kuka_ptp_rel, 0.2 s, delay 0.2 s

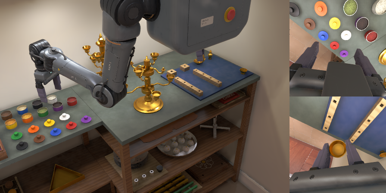R joints 85 61 -119 116 -71 -2 -75, 292 -327 181, -29 1 -96, 59 -79 -19, 41. L joints 10 3 21 97 -3 -107 16, 460 400 170, 0 0 -100, 57 -82 0, 94. Torso joints 655. Base. Camera -722 682 898, 70 -45 -56, -56 -82 -3

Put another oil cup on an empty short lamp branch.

R: PTP_REL {A1 1.11, A2 -0.27, A3 0.50, A4 3.14, A5 4.49, A6 5.58, A7 -16.62}
R: GRIP(30.5)
L: PTP_REL {A1 0.14, A2 0.03, A3 0.01, A4 0.38, A5 0.00, A6 -0.51, A7 -0.02}
SET_torso({t1 -3.4})
